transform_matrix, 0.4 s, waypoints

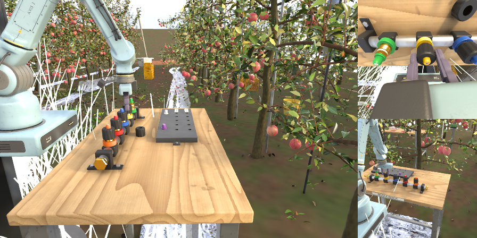R 446 63 942, 0 0 -100, 20 -98 0, 33. Camera 638 -800 1155, 1 95 -30, 100 -1 0
matrix: 0.980 0.200 -0.002 0.446 0.200 -0.980 0.000 0.063 -0.002 -0.001 -1.000 0.942; gripper: 0.033

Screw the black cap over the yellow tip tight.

matrix: 0.751 -0.661 0.000 0.461 -0.661 -0.751 0.000 0.059 0.000 0.000 -1.000 0.941; gripper: 0.023
